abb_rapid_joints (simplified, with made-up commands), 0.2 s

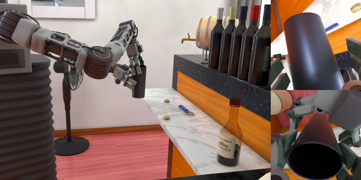R joints 62 35 -53 95 50 -110 88, 642 -228 1019, 19 -20 -96, 72 69 -1, 80. L joints 72 13 -96 83 -156 22 -125, 648 -228 948, 53 -73 -43, 81 58 1, 112. Torso joints 373. Camera -88 -1406 1290, 50 83 -26, 86 -51 2
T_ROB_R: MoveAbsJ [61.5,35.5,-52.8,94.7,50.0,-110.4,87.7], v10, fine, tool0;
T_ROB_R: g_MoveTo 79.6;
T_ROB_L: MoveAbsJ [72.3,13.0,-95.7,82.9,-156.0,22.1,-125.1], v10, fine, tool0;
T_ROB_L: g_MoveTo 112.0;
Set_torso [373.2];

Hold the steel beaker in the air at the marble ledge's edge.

T_ROB_R: MoveAbsJ [61.5,35.5,-52.8,94.8,50.0,-110.5,87.7], v10, fine, tool0;
T_ROB_R: g_MoveTo 70.1;
T_ROB_L: MoveAbsJ [72.4,13.0,-95.8,83.0,-155.8,22.1,-125.1], v10, fine, tool0;
T_ROB_L: g_MoveTo 72.0;
